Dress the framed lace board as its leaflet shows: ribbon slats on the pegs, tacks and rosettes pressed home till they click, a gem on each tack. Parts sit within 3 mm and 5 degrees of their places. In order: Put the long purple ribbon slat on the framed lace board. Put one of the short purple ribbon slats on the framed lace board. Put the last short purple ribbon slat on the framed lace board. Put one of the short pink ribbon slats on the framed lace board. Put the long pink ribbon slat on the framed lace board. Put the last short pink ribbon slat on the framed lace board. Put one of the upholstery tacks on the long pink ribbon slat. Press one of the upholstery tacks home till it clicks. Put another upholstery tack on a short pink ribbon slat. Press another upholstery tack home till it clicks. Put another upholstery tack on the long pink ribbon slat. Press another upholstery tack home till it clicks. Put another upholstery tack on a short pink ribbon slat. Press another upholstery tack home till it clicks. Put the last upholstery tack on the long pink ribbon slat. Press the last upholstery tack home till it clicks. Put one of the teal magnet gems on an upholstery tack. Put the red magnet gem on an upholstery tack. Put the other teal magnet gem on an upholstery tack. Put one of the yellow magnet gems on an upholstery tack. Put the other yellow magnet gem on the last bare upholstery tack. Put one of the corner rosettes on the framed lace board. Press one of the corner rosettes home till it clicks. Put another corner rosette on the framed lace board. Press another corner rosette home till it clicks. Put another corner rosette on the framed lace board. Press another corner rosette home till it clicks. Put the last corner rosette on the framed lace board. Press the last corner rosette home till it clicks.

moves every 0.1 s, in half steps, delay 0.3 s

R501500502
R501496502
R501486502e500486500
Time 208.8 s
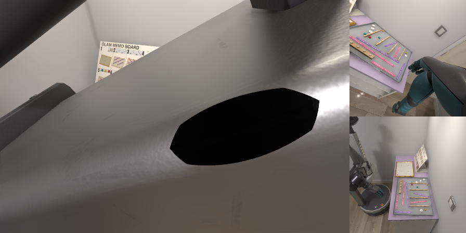C536 R552546285500600500552500586093t515490622i521603619m504605623r487605619l472601598e518506261

R501474502e500474500
R501462502e500462500
R499452503e500454500
R499444503e500446500
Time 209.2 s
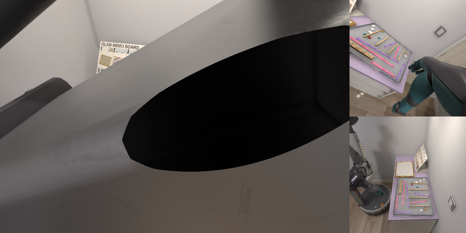C536 R552543285500600500552500585093t515490622i521603619m504605623r487605619l472601598e518505261

R501448504e500448500
R501456504e502456499
R501456502e500456500
R501454502e500454500
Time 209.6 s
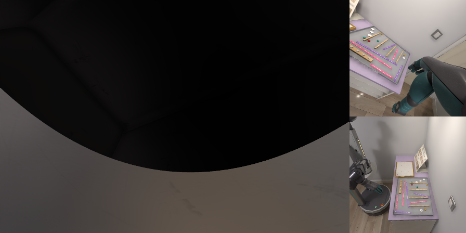C536 R552533285500600500552500585093t515490622i521603619m504605623r487605619l472601598e518495261

R501456502e500456500
R501458502e500458500
R499458503e500458500
R499458503e498456501
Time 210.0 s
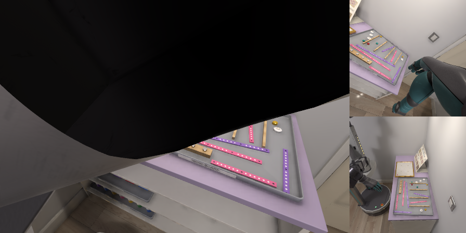C536 R552524285500600500552500585093t515490622i521603619m504605623r487605619l472601598e518486261

R501456504e500456500
R501458504e502458499
R501458502e500458500
R501464502e499462498
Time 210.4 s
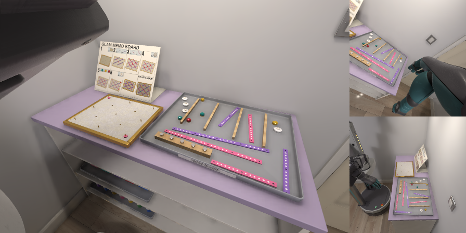C536 R552515285500600500552500585093t515490622i521603619m504605623r487605619l472601598e518477261

R501474502e499472498
hold
hold
R501498502
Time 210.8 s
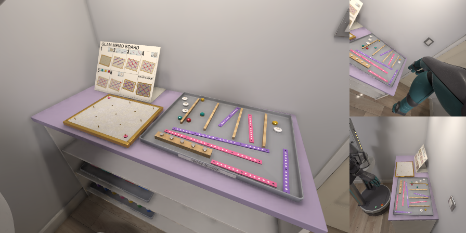C536 R552507285500600500552500586093t515490622i521603619m504605623r487605619l472601598e518468261

hold
hold
hold
Ri499500500m500497500
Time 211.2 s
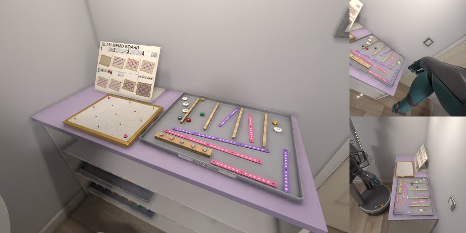C536 R552506285500600500552500586093t515490622i521603619m504605623r487605619l472601598e518467261

Ri498500500m500484501r500487503l500496502
Ri496500500m500453490r500461499l501477507
Ri495500500m501443474r502436478l506450499
Rm503451465r503443462l509442480
Rr503466461l508455468
Rr501488476l505479474
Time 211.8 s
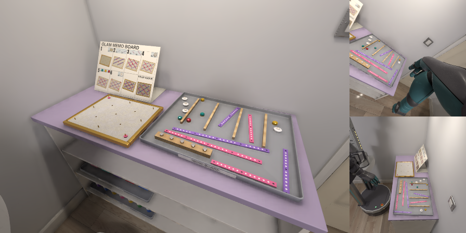C536 R552506285500600500552500585083t515490622i518603619m504573620r487580622l472588604e518466261

Rm500497495r501496490l502494489
R499500504t500501500i500499500r501499496l502498493
R499518520t500505500i500496501
R496542542500498500500t500508500i500493502m500500499r500500499
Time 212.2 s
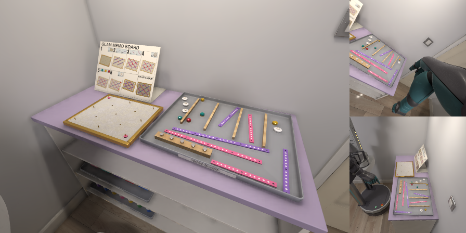C536 R552506285500600500552500585065t515490622i516603619m506537589r491532581l480534576e518466261

R494564561500496500500t500510500i500491503
R492578573500494500500t500510499i500491502
R492584577500494500500t500510494i499490495
R490586580500494500500t500511488i500489489
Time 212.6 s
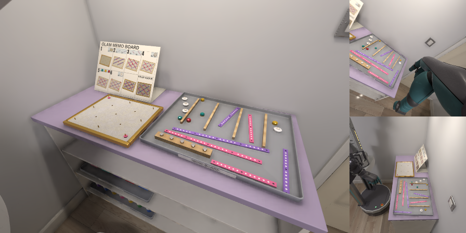C536 R551512291499600500551500586056t515496622i516598620m506536587r491532578l481532571e518470264

R490584580t500510487i501489484
R492584579499496498500t501510490i502490488
R492586579499494498500t501509493i501490493
R492586579502494499500t501510495i501490498
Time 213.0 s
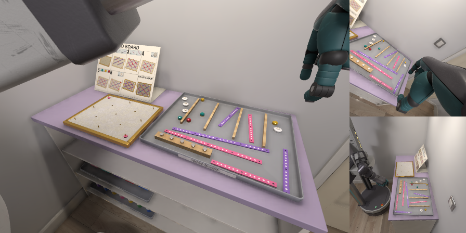C536 R549529306499600500547501588035t515510614i515584614m506536587r491532578l481532571e516484276

R492586579502496499500t501510497i500495500
R492586579502496499500t501504499i501495500
R492586579500494500500t501504500i501496500
R492586579500494500500
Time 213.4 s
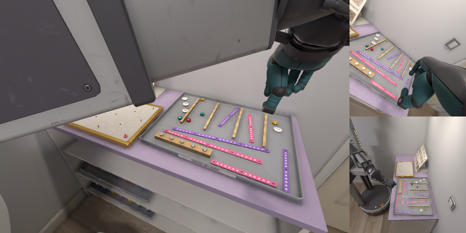C536 R547547322499600500544501590017t517522605i517572605m506536587r491532578l481532571e515499289

R493586581501494497500
R493586581501496497500
R492586579502496499500t500504498i501493497m500499498r500499498l501500499
R492586579500494500500t500500499i500499500m500500501r500500499l501500500
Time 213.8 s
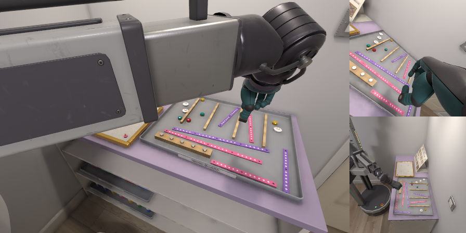C536 R545565338499600499541501591010t518527604i518568605m506536587r491532578l481532571e514514302

R492586579500494500500t500500499i500498499m500500501
R493586577501496497500t500499501i499503501
R494586566501496497500
R497586550502496499500
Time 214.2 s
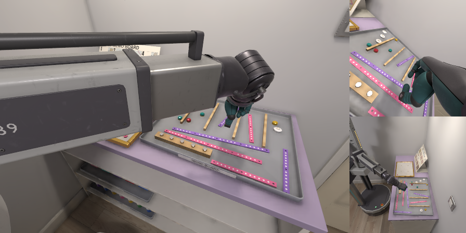C536 R543584355499600499537501593006t518529603i518564604m506536586r491531578l482532570e514529316

R499576528
R500562511
R501538502
hold
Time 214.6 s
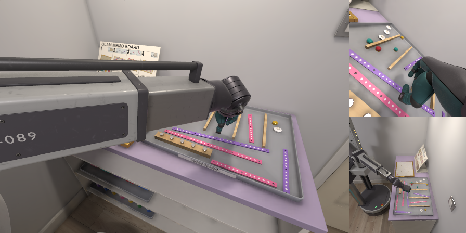C536 R542602367500600500534501594008t518528604i518566605m506536587r491532578l482532570e514544327

hold
hold
hold
hold
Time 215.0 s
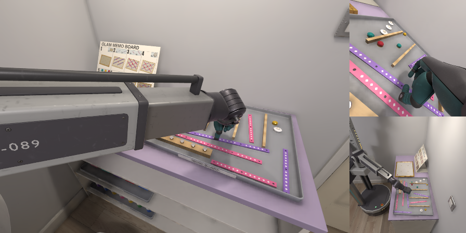C536 R542608367500600500534500594008t518528604i518566605m506536587r491532578l482532570e515552328

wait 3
R498514501
R496526499500502500500
R494530500
R494530500
R496526501
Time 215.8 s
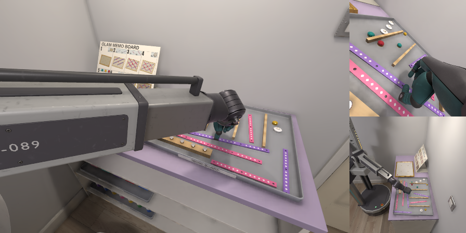C536 R541610367500600500535500594008t518528604i518566605m506536587r491532578l482532570e515552328

R500518500
R500512500
R500508500
hold
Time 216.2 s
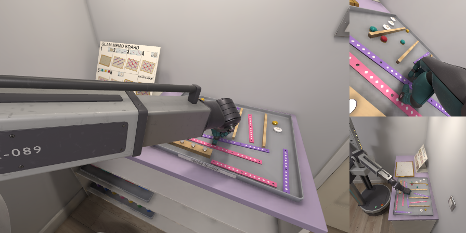C536 R540615367500600500535500594008t518528604i518566605m506536587r491532578l482532570e513557328

hold
R501504502
R498500501
Ri500501501
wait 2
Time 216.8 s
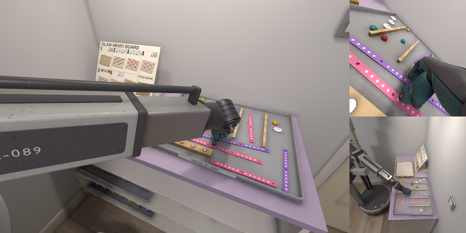C536 R540616367500600500535500594008t517528604i518566605m506536587r491532578l482532570e514558328

Rt500504500i500497500
Rt500505500i500495499
hold
Ri501495499
Ri501495499
Rt501502500i501495499
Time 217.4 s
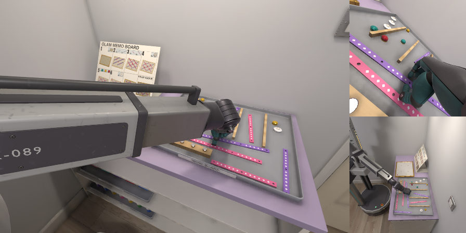C536 R540616367500600500535500594005t517530604i518565605m506536587r491532578l482532570e513558328

Rt500503500i500495499
Rt500504500i500496499
Rt500500499i500499500
Rt501503497i501497498m500499497r500499498l501500499
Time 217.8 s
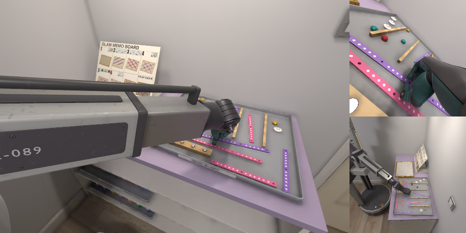C536 R540616367500600500535500594000t517533604i519559604m506536587r491532578l482532570e513558328

Rm500498496r500499496l501499496
Ri501496498m500498496l502499496
Rt500503498m500498496r500499496l502499496
Rm500498496r500499496l501500496
Rm500498496r500499496l501500497
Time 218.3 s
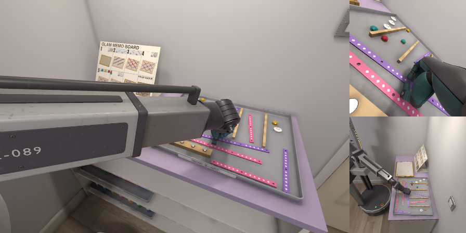C536 R540616367500600500535500594000t518534605i519558604m506535585r491531576l482532569e513558328

R501500502m500499496r500499496l501500497
R501496502r500499496
R501490502
R501484502m500500498r500500497
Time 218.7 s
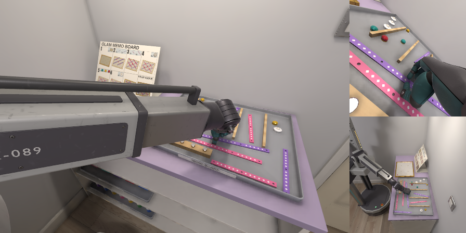C536 R540616367500600500535500594000t518534605i519559604m506533580r492530572l483531563e513558328

R503480501
R503476501
R501474502
R500474500
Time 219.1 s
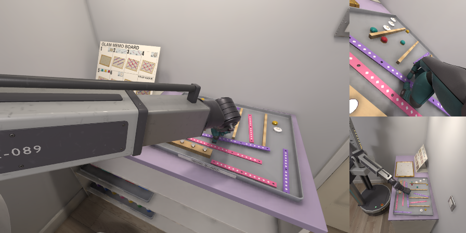C536 R540614367500600500535500594000t518535605i519559604m506533577r492529569l483531561e513556328

R500474500
R501472502
R501478502
R500490500
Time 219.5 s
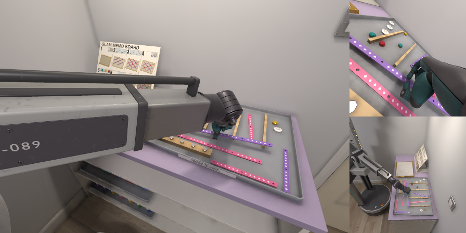C536 R540609367500600500535500594000t518535605i519559604m506533576r492529569l483531561e513552328

hold
hold
R501500502
hold
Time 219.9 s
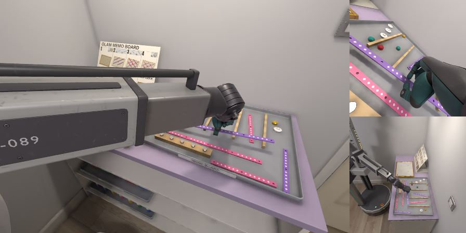C536 R540604367500600500535500594000t518535605i519559604m506533576r492529569l483531561e513548327

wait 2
R489480506
R471462515498496501500
R440470528498490501500
R412490540499484503500
R399500545501482504500
R397500545501482504500
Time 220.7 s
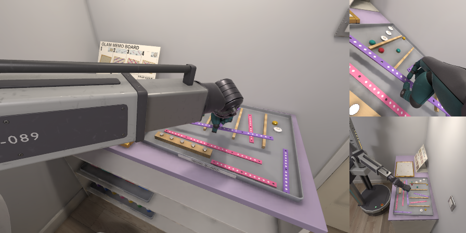C536 R537600368500600500534500594000t518535605i519559604m506533576r492529569l483531561e510545328

R395500546499484504500
R395502546499484504500
R397502543501482504500
R396500542501482504500
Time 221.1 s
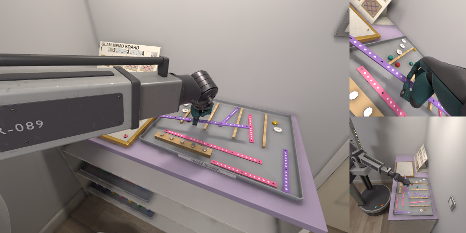C536 R518599376499600499523501597000t518535605i519559604m506533576r492529569l483531561e496543334

R394500542499484504500
R394502542499484504500
R394502542501484504500
R395500540501484504500
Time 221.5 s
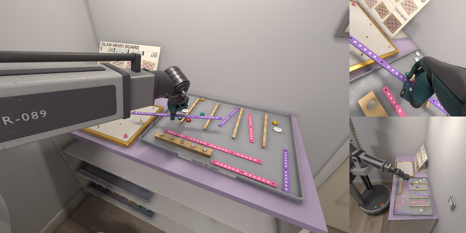C536 R495599385497600499511501599000t518535605i519559604m506533576r492529569l483531561e480543341

R395500538501484504500
R394500536501482504500
R394500536502482506500
R393500534502484506500
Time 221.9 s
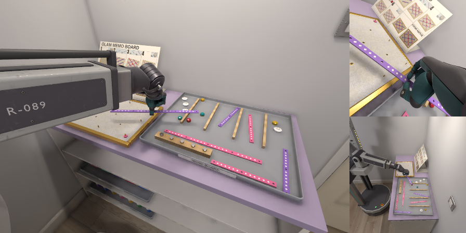C536 R473599393496600498500502600000t518535605i519559604m506533576r492529569l483531561e465543347

R393500534501484504500
R393500532501484504500
R401502531502484506500
R414508527502486506500
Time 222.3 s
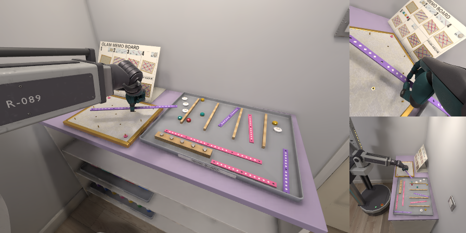C536 R450599400494600498488501599000t518535605i519559604m506533576r492529569l483531561e450543353

R447524517
R477536508501496502500
R497528503
hold
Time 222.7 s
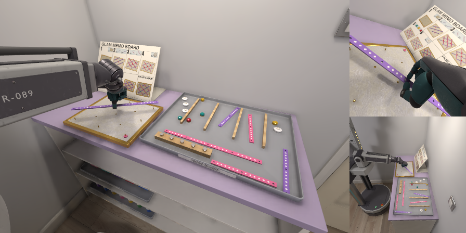C536 R429600406493600498477500597000t518535605i519559604m506533576r492529569l483531561e436544358

hold
hold
hold
hold
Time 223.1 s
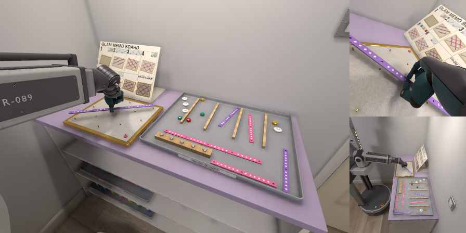C536 R426605407492600498475500597000t518535605i519559604m506533576r492529569l483531561e434548359

hold
Rt499502498i501495497
hold
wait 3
R503500501
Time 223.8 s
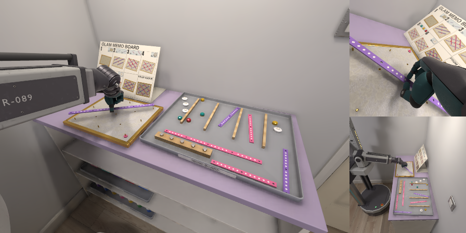C536 R426605407492600498475500597000t518535605i520559604m506533576r492529569l483531561e434548359

R504500501
hold
hold
hold
R503506501499504498500
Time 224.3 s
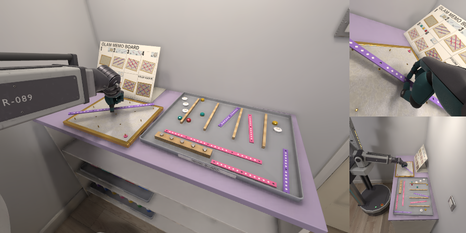C536 R426605407492600498475500597000t518535605i520559604m506533576r492529569l483531561e434548359

R504512501501508496500
R504516501502508493500
R504516501502508493500
hold
hold
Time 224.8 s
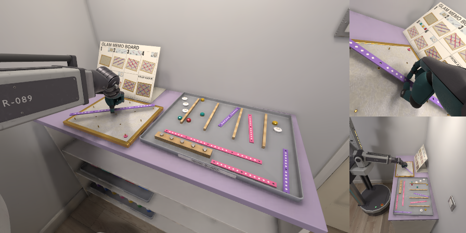C536 R427606407494600498478500598000t518535605i520559604m506533576r492529569l483531561e433549359

R503500501
hold
hold
hold
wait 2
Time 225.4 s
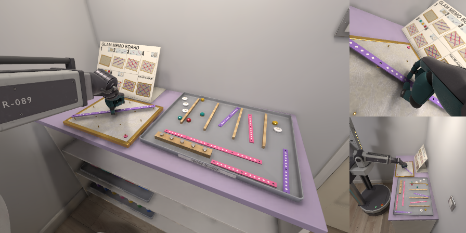C536 R427608407497600499481500598000t518535605i520559604m506533576r492529569l483531561e432550358

hold
R502502499500502500500
R500506500
R500508500
R500508500
R503508501
R503506501
R503504501
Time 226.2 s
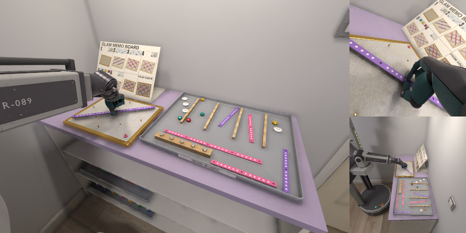C536 R427609407497600499482500598000t518535605i520559604m506533576r492529569l483531561e431551358

hold
hold
hold
R502502499
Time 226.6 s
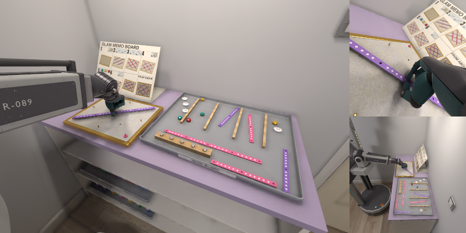C536 R427611407497600499482500598000t518535605i520559604m506533576r492529569l483531561e431552358

R502506499
R502508499
R503506501
R503506501
hold
R502504499
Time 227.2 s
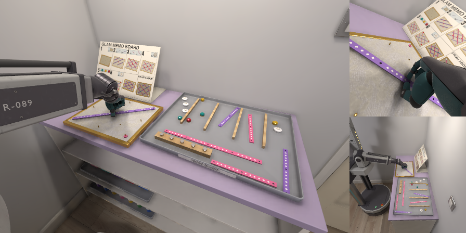C536 R427612407497600499482500598000t518535605i520559604m506533576r492529569l483531561e431553358

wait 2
Rt500501499i500497498r500500499
Rt500500501i500499500r500500501l500500501
Rt500499500i500501500r499500500l499500500
Rr500500499l500500499
Rt500498500i500502501r500500499l501500500
Rt500498500i500502501l501500500
Rt500495501i499507502m500500501r500500501l500500501
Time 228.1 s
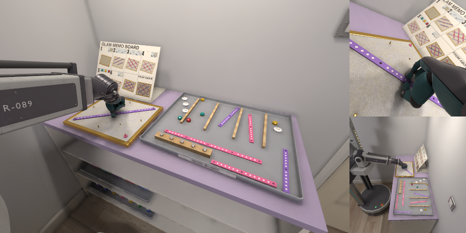C536 R427612407497600499482500598000t517534605i520559604m506533576r492529570l482531561e431554358

Rt500497500i498508502m500502505r500501503l500501504
Rt500498499m500503508r499502505l500501505
Ri499503500m500503508r499502505l500501505
R503500501i499501500m500501505l500501504
Rm500501503r500501503
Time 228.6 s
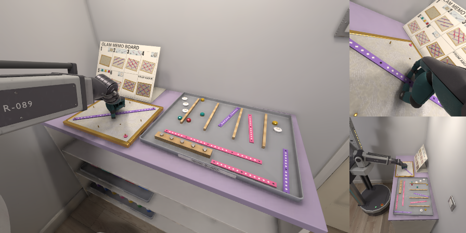C536 R427613407497600499482500598003t518530605i519564605m506533578r492529570l482531562e431554358

Rr500500502l500501502
Ri500499500l500501502
Rm500501501r500500501
R502496499r500500501l500500502
R502490499i500499500
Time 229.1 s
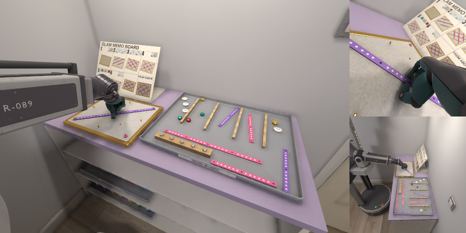C536 R427612407497600499482500598006t518530604i518567605m506536586r491531577l482532568e431554358

R503486501
R503482501l500500501
R505478509t500499500i500501500l500500501
R509474524
R511470530
